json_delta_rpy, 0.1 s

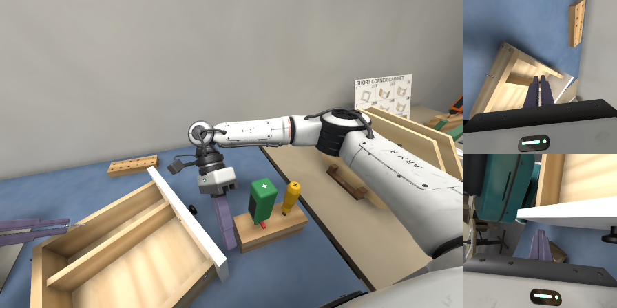R 290 -66 87, -73 -3 -68, 65 28 -71, 0. L 406 273 147, 37 -55 -75, 81 -21 55, 6. Base. Camera 151 -26 469, 73 -23 -64, -30 -95 0

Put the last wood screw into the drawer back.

{"left": {"position": {"x": -18.2, "y": 6.1, "z": -2.4}, "rotation": {"roll": -2.6, "pitch": 2.4, "yaw": 1.7}, "grip": 0.00}}
